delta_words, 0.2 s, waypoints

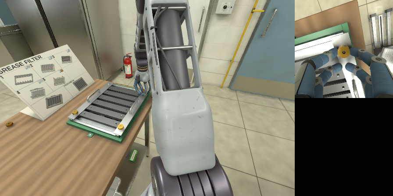R -27 477 667, 0 100 0, 81 0 -58, 21, tips 18 -18 147, 18 19 147, -18 10 144, -18 -11 144. Base. Camera 535, 0 62 79, 100 0 0

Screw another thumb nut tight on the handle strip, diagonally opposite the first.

R left 6 away 7 cw 28 close 2t500500500m500498499r500502499 B500500500
